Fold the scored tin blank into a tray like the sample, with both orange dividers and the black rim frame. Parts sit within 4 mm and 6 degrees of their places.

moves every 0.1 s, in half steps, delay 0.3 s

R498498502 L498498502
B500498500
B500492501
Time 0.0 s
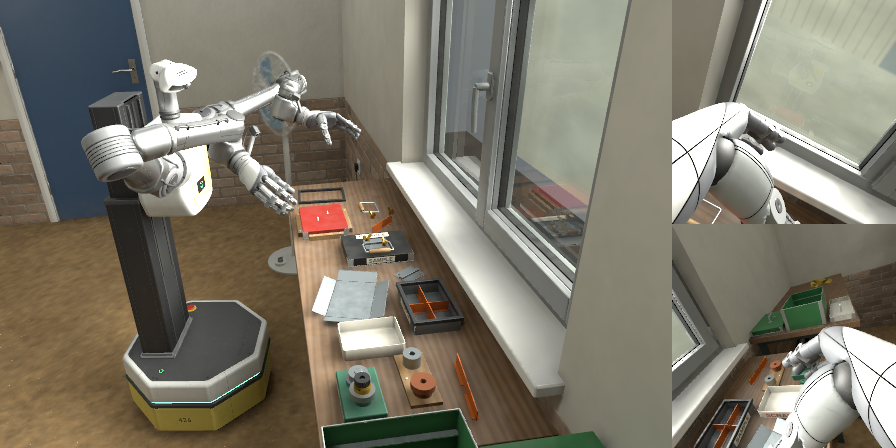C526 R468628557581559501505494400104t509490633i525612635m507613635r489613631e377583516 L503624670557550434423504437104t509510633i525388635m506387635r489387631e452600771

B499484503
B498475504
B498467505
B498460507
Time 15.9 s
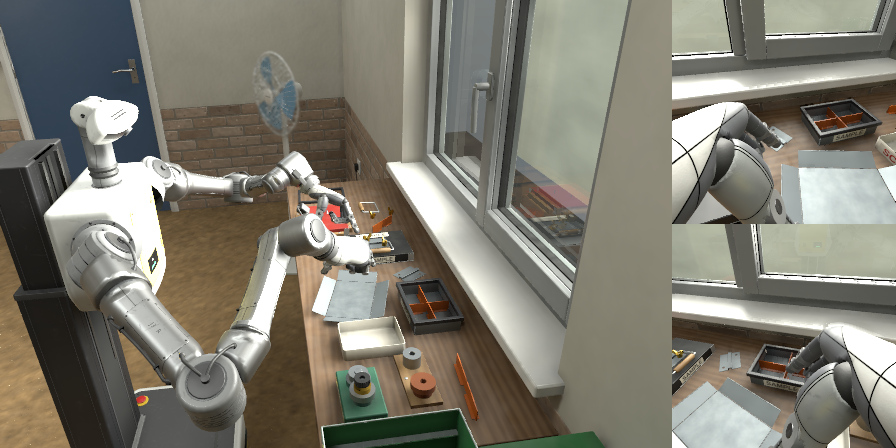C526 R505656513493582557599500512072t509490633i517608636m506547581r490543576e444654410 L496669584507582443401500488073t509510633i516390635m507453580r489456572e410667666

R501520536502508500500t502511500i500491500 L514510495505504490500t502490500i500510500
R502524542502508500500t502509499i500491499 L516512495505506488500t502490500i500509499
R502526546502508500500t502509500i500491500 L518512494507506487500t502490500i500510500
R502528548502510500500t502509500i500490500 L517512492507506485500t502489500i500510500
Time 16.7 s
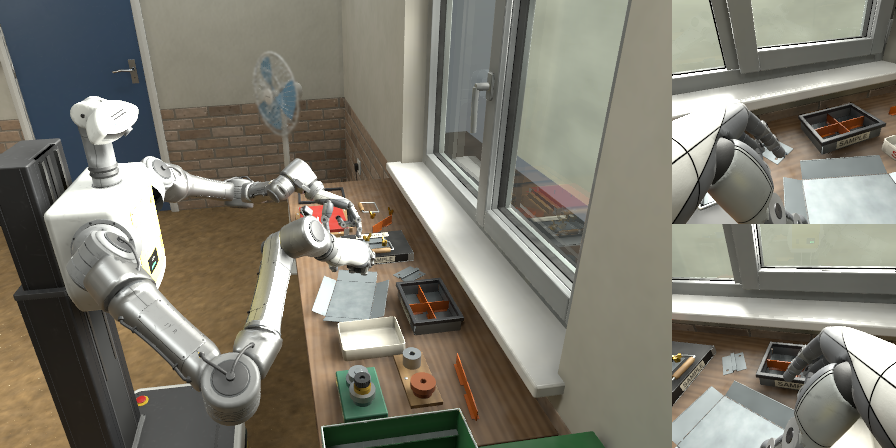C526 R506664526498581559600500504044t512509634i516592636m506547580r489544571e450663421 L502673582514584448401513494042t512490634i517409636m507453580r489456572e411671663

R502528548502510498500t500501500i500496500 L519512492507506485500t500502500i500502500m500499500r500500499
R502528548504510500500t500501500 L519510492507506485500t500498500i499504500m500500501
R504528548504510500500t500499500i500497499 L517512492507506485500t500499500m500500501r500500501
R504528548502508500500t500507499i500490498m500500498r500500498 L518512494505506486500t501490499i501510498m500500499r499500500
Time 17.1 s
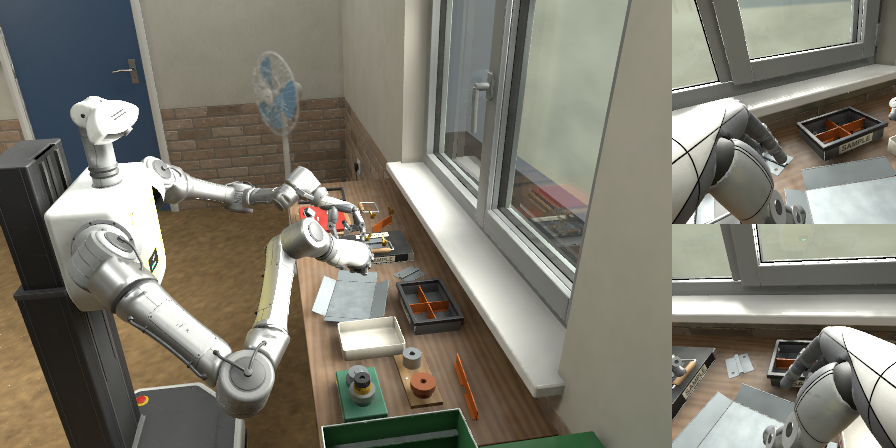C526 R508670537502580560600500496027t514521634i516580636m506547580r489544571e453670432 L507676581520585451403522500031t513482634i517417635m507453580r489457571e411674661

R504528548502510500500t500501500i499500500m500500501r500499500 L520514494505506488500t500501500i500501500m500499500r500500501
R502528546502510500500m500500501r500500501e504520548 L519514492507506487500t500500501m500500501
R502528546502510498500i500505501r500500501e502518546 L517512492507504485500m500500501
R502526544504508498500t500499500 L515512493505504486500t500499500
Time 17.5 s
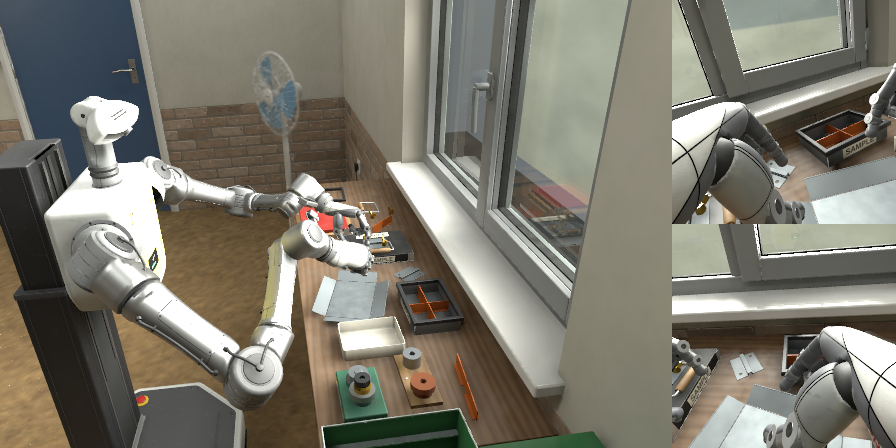C526 R509677548506579562599500489024t514522634i517577635m506547580r489544571e454677443 L512679580527585454406533506024t514478634i516422635m507453580r489457571e411677659

R502524542504508500500 L515510493505506488500
R503520536502508500500 L516508495505506490500
R503516530502506500500 L514506495503504492500
R500512520502504500500 L508504495503502494500
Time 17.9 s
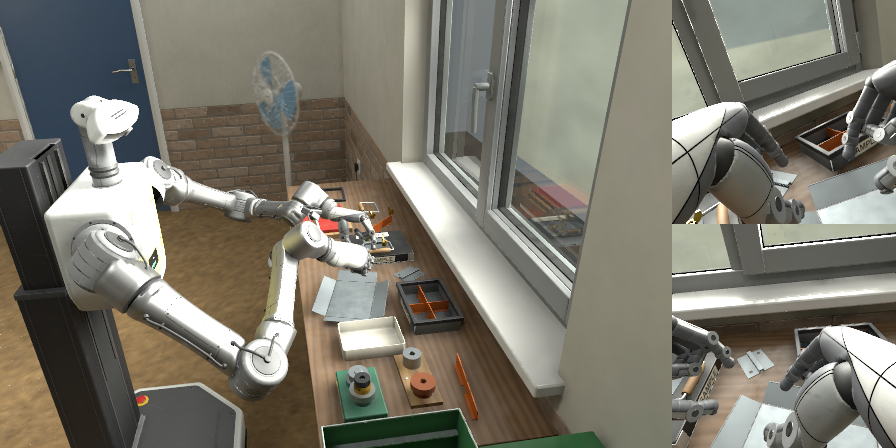C526 R510683558511577562598500482024t514522634i516579636m507547580r489543571e454681454 L516682578533584457410541511024t514478634i516422636m507453580r489457572e412680656

R499504508 L502502498
hold
L498498498
hold
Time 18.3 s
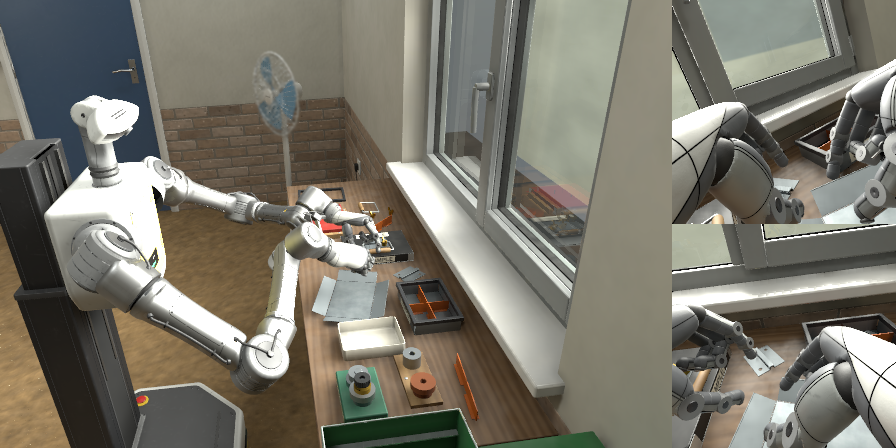C526 R511687565514577563598501478024t514523634i517579636m507547580r489543571e454684461 L519684578537583458413546516024t514477634i516422636m507453580r489456572e412681655

hold
hold
R500498496 L498496496
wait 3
R496514504 L497518506
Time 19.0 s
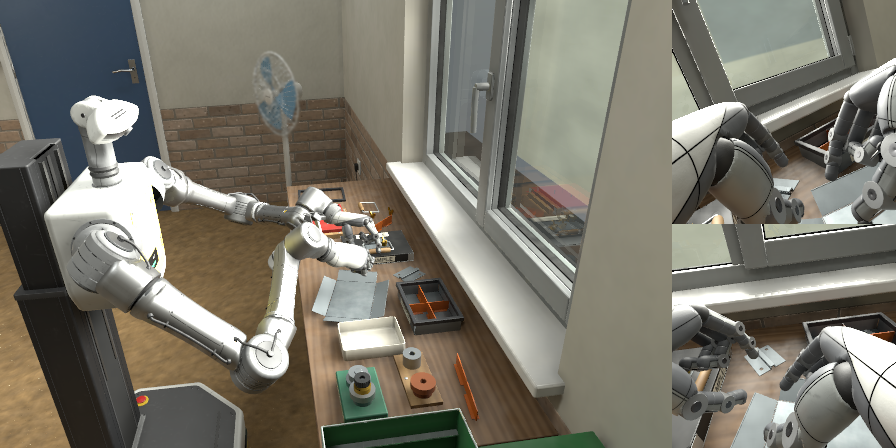C526 R511687565514576563597500478024t514523634i517579636m507547580r489543571e454685461 L519684578537583458413547516024t514477634i516422636m507453580r489456572e412681654

R495532510 L493538515
R493540515e491516509 L492548521
R493540515500500498500e491514509 L490550521
R493540515e487516511 L492546519500498498500
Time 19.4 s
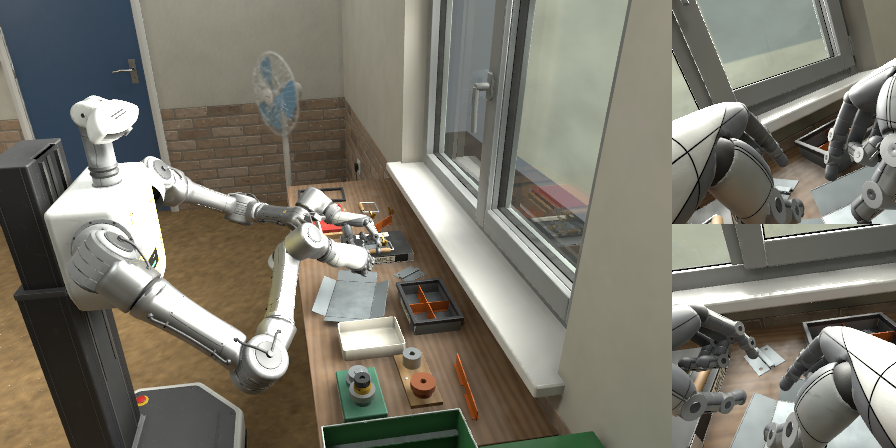C526 R511689565514576563598501478024t514523634i517579636m507547580r489543571e453685462 L519685578537583458413547516024t514477634i516421636m507453580r489456572e412682654

R493540515e487516511 L491538515
R495538512500500500500 L492526501500500500500
R495532510 L495512486
R496520504 L496504480t499505501
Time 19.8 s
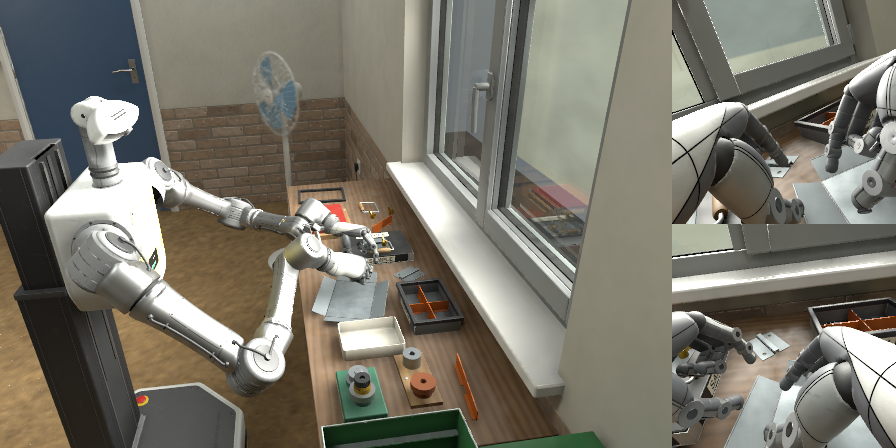C526 R510698569514577563598500478024t514523634i517579636m507547580r489543571e451689463 L518696582538583458413547515023t514476634i516421636m507453580r489456572e405686655

R500518500 L498504480
R502518500t499496502 L499502486t499508502
R502518500t499495502 L499496490t499509502
R502518502 L499492494t498509502
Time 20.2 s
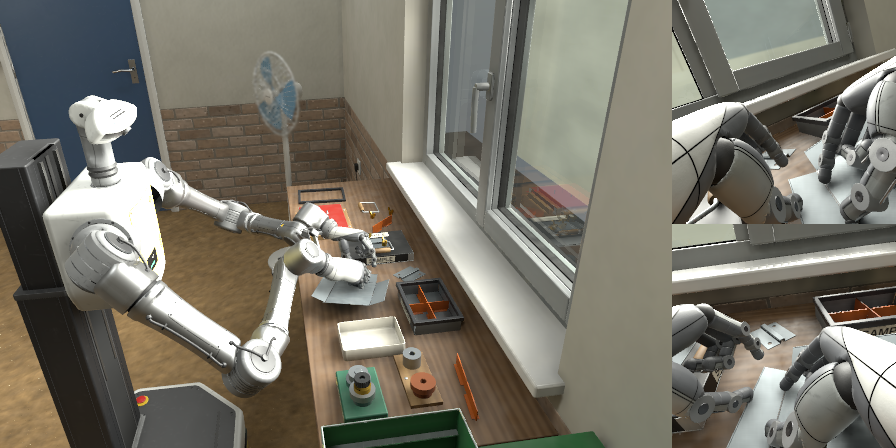C526 R509702571514576563598500478021t515526633i517579636m507547580r489543571e449691465 L517699582538583458413548515019t515473633i516421636m507453580r489456572e404688654

Rt499494502 L499492494t499508501
Rt499494502 L499490494t499507500
R500518500t499493501 L499490492
Rt499492501 L499490490
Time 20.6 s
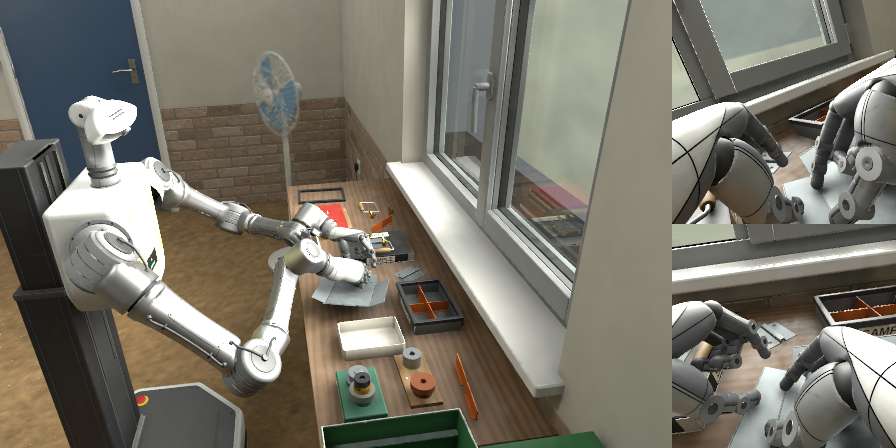C526 R509702572514576563598501478021t515526634i517579636m507547580r489543571e449691466 L516698579538583458413547515023t514476635i516421636m507453580r489456572e405689653

L499490490
R498518500t499492501 L499488488t500502500
R498516498t499491501 L497488488t501496500
L497490488t501495500
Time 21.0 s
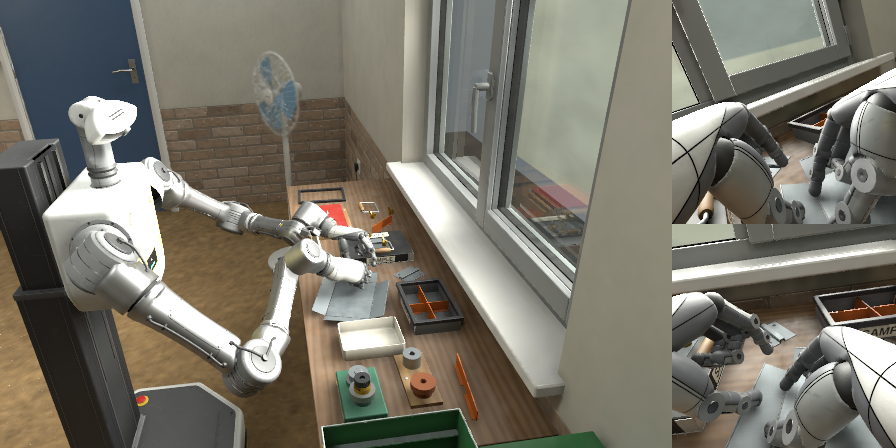C526 R509702571513576564598501478021t514525634i517579636m507547580r489543571e449691465 L516696578538583458413547515027t513480634i516421636m507453580r489456572e406689652

R498514496t498490501 L497492486
L497494486
R497512494t498489501 L497494486
hold
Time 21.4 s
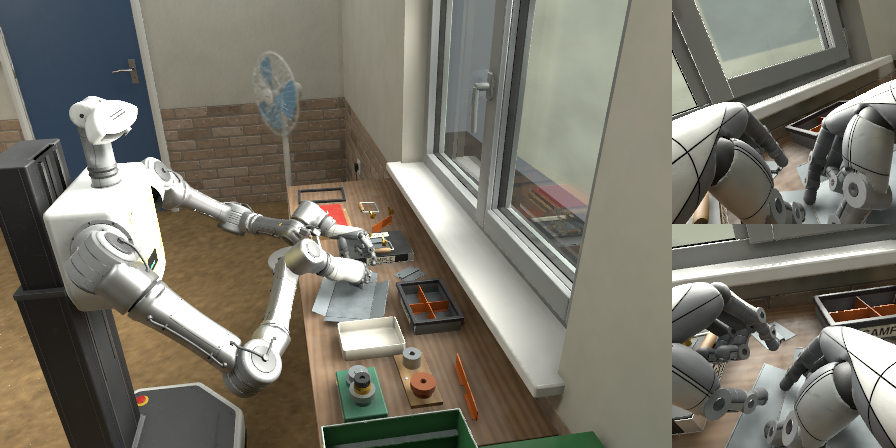C526 R509702571513576564598501478022t514525634i517579636m507547580r489543571e449691465 L516694576538583458413547515027t513481634i516421636m507453580r489456572e407689651

R497512492t498489501
R495512492t498489501 L500500498
Rt498488501
hold
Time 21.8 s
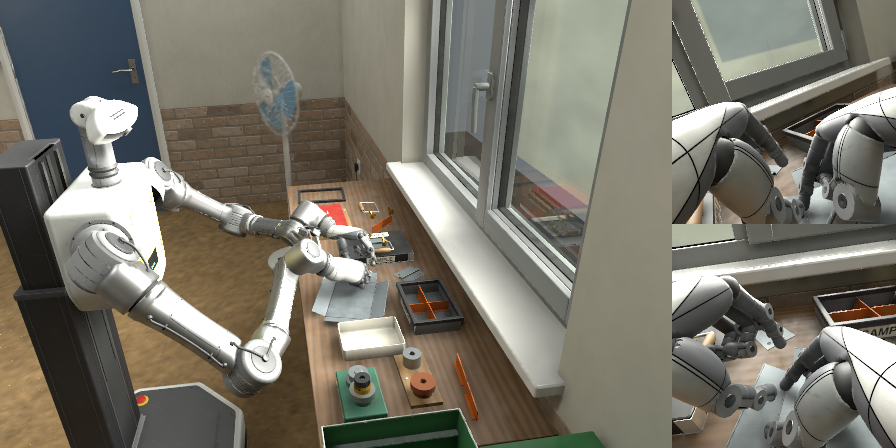C526 R510702571514576564597501478022t514525634i517579636m507547580r489543571e449691465 L515693573538583458413547515025t514478635i516421636m507453580r489456572e408690650

hold
L502500518
R498514496 L505502538
R496516498t498488500 L506508546500498500500
